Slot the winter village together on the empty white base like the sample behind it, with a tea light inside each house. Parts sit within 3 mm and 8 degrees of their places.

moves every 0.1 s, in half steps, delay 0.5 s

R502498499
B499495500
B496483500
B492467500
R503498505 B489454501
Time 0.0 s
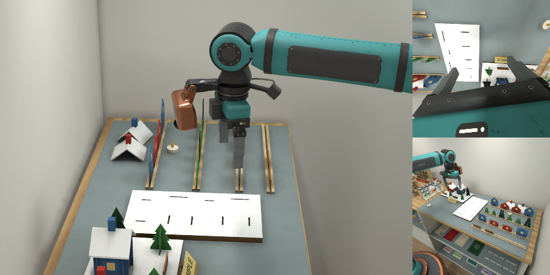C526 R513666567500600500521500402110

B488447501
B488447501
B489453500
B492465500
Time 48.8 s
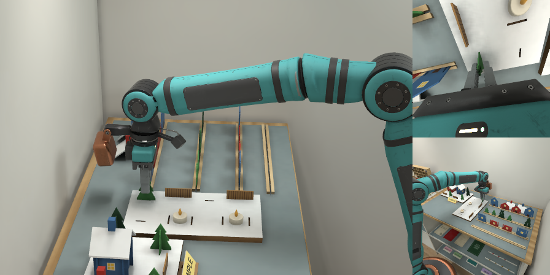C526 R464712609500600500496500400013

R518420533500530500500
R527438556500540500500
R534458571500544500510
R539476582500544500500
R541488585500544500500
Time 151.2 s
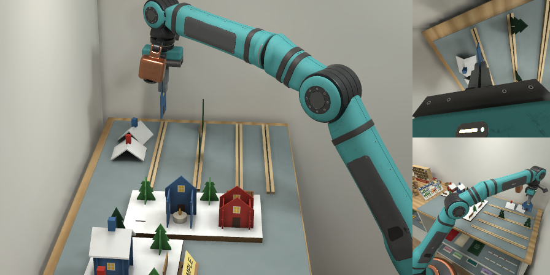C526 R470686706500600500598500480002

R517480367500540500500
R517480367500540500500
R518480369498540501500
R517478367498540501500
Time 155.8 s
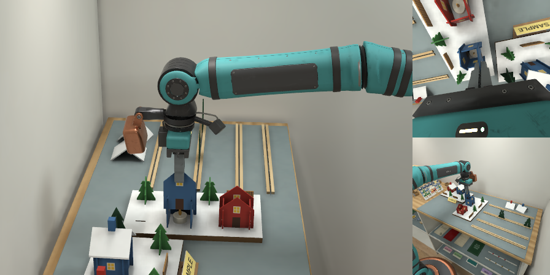C526 R486690579500600500495500400002

R502512499
R502512499
R502512499
R502512499
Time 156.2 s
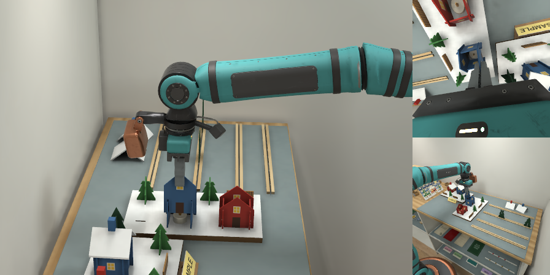C526 R486692579500600500495500400002

R502510499
R502510499
R502510499
R502512499
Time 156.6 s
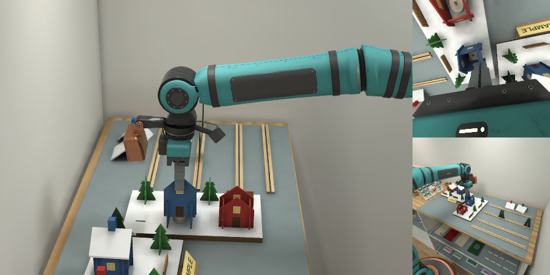C526 R486694580500600500495500400002

R502512499
R502512499
R503510498
R504510500
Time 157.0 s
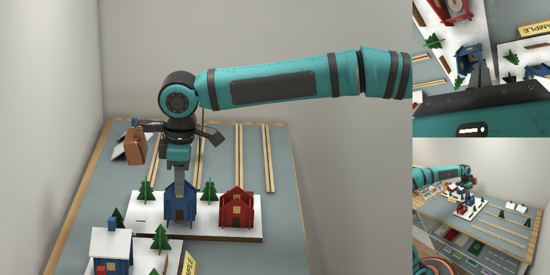C526 R486697580500600500495500400002

R504508500
hold
R502500499
hold
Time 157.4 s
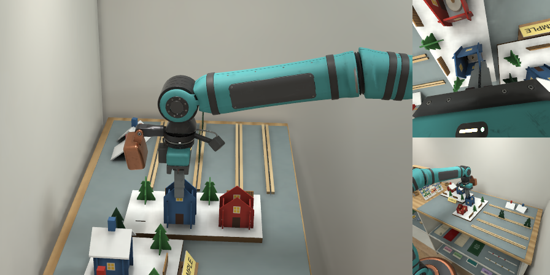C526 R486699580500600500495500400002

hold
R502498499500500500512
hold
hold
R502498499
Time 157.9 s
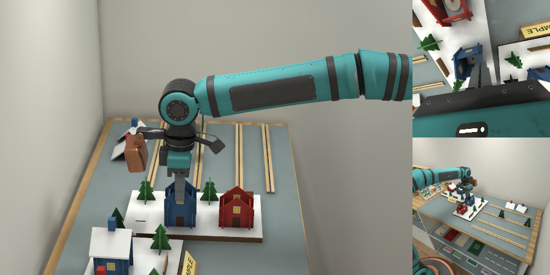C526 R486700580500600500495500400002

R502478499
R502442499
R504416510500508500500
R506410529500522500500
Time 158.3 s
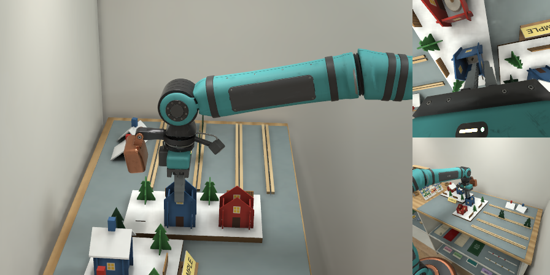C526 R486701580500600500495500400014

R510428555500536500500
R512454577500542500500
R516476594500544500510
R516494598500544500500
R517500600502544499500
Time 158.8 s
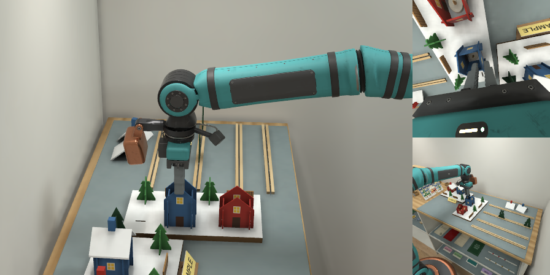C526 R486691580500600500493500400014

R517504600502544499500
R515504601503544501500
R515506601501544502500
R517504600503544501500
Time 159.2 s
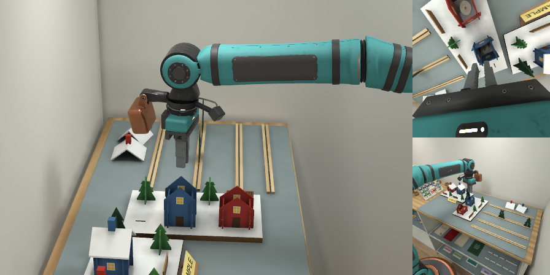C526 R488684594500600499469499405024

R517504600502542499500
R517504600502542499500
R516506598500542500500
R516506598500544500500
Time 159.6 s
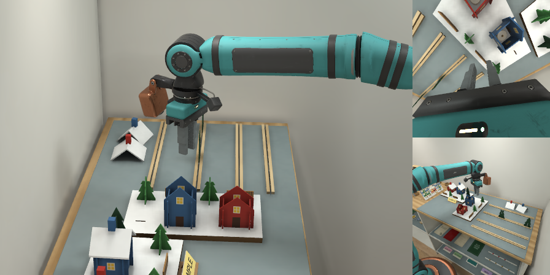C526 R490685612500600500444500417024

R516504598500544500500
R515504601502544499500
R517506600503544501500
R516510598503544501500
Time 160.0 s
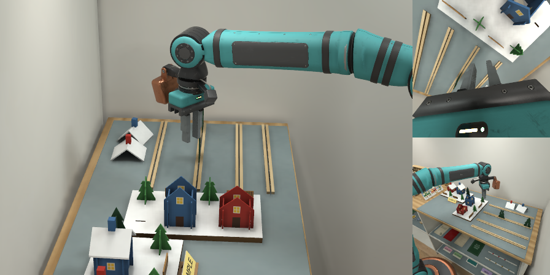C526 R492686630500600500424500435024

R516514594503544501500
R513522581500542500500
R511532564500542500500
R508534540500540500500
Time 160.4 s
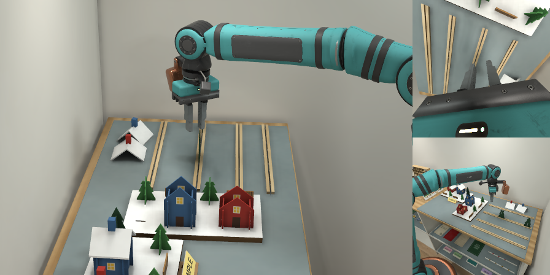C526 R494687648500600499410500457024

R506536522502536499500
R502526508502528499500
R501514502
hold
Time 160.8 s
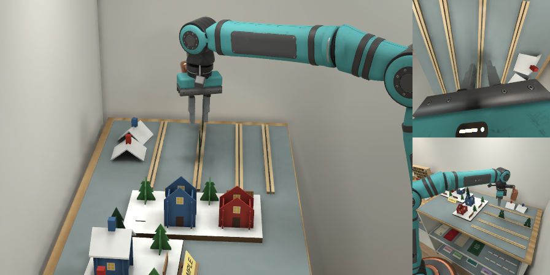C526 R496691664500600500402500483024

R503498498
hold
hold
R502514499
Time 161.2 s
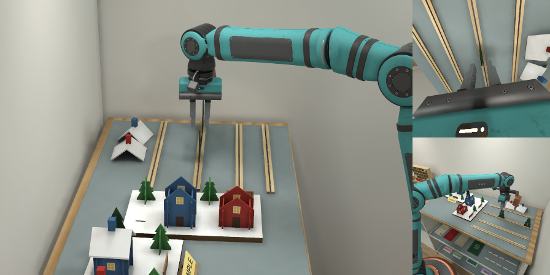C526 R497697668500600500400500503024

R502532499
R502546499
R502542499
R503530498
R503516498
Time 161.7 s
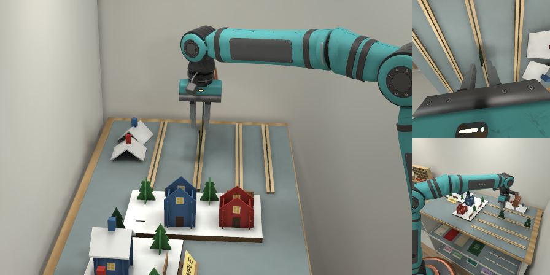C526 R497697668500600500400500504024

R503506498
hold
hold
R502496499500500500476
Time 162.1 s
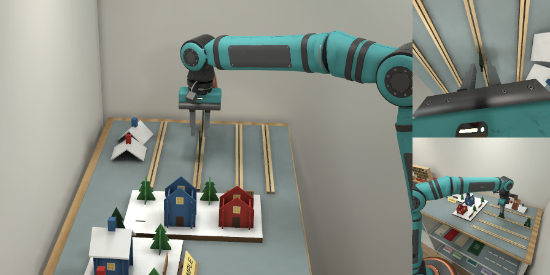C526 R497705668500600500400500504024

hold
hold
hold
R502492499
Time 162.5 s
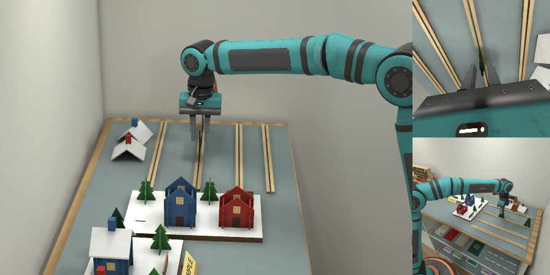C526 R497707668500600500400500504024

R502462499
R501428494500498500500
R496408482500484500500
R489410462500470500500
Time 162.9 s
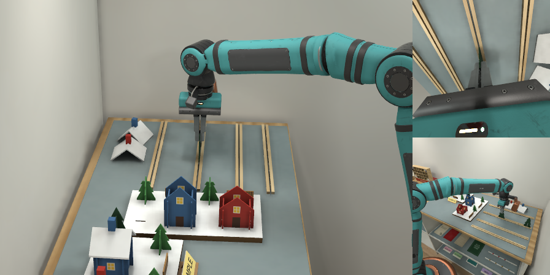C526 R497707668500600500400500504002

R478430441500460500500
R469450423500458500500
R464468412500456500500
R463480405498456501500
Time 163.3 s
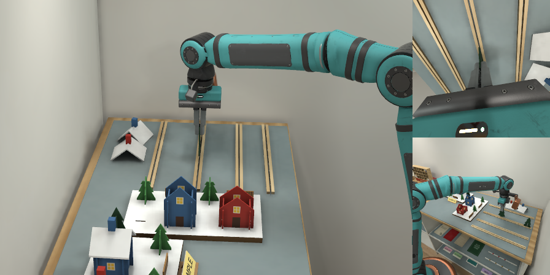C526 R497697667500600500400500502002

R463484405498456501500
R465486404498456501500
R463486405498456501500
R463486405498458501500
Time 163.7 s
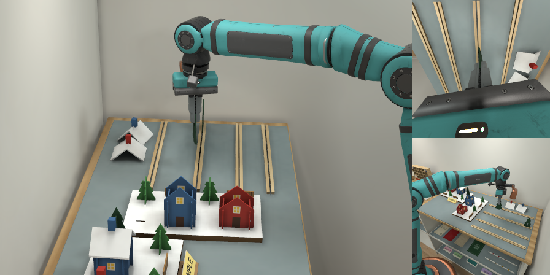C526 R492688655501600501403501477002

R463486405499458503500
R463486405501456502500
R465486404500456500500
R463488405500456500500
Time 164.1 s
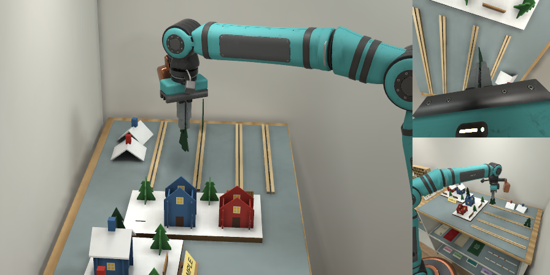C526 R485686639501600500412501452002

R463488405498458501500
R463488405498458501500
R465490404498456501500
R463498405500456500500
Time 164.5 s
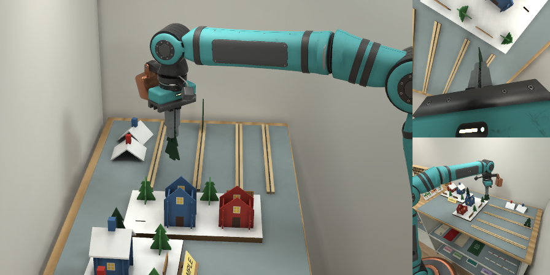C526 R478684622500600501428501430002

R464508407500456500500
R465522409500458500500
R470542420498456501500
R476558435498458501500
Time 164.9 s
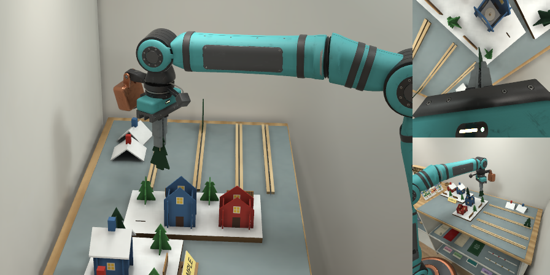C526 R471682606500600500449500414002

R485566460498462501500
R494566478500468500500
R499558491500480500500
R502548496500490500500
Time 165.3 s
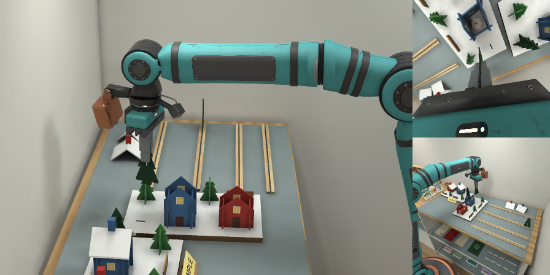C526 R465686590500600501474501403002

R502528499
R502512499
hold
hold
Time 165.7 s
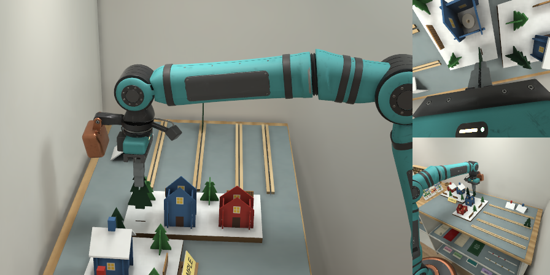C526 R463698585500600500494500400002

hold
R503500498
R503504498
R503508498
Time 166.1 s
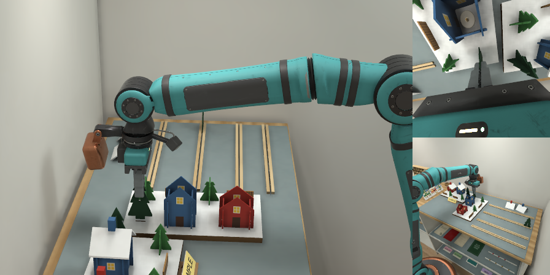C526 R463702585500600500495500400002

R502508499
R502508499
R502508499
R502508499
R502508499
hold
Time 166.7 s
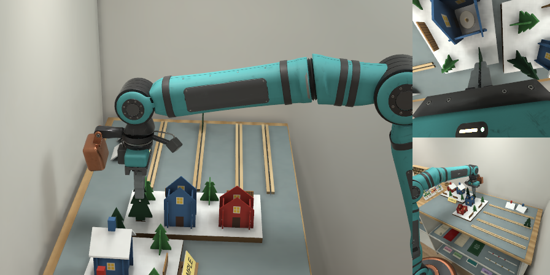C526 R463703585500600500495500400002

hold
hold
R503498498500500500511
hold
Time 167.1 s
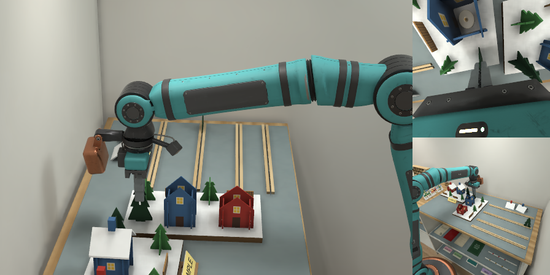C526 R463705585500600500495500400002

hold
R502498499
R502480499
R502450499
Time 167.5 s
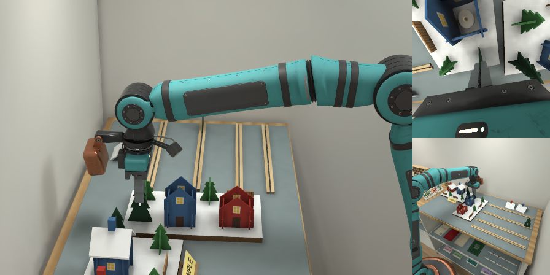C526 R463705585500600500495500400003

R506422513500494500500
R514408538499480498500
R524422570501470497500
R531446596501464497500
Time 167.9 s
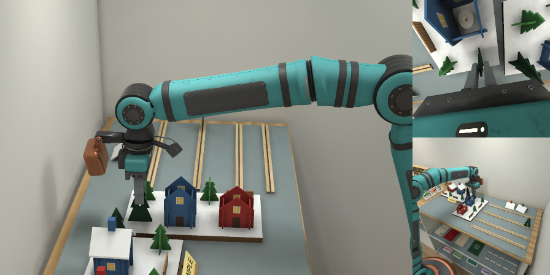C526 R463705585500600500495500400013

R534470613501462497510
R537486621501462497500
R538492622502462496500
R540494621502464496500
